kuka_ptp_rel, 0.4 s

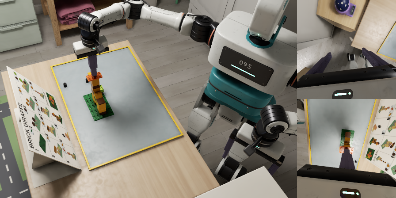R joints 95 77 -76 83 -91 109 -55, 423 -526 218, 0 0 -100, 88 -48 0, 0. L joints 112 36 -90 89 -72 104 -125, 475 180 285, 0 0 -100, 0 -100 0, 128. Torso joints 323. Base. Camera 1082 163 1193, -54 -33 -77, -58 81 6

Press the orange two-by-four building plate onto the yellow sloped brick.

R: PTP_REL {A1 -0.84, A2 0.37, A3 -0.24, A4 0.44, A5 0.06, A6 -1.06, A7 0.06}
R: GRIP(0.3)
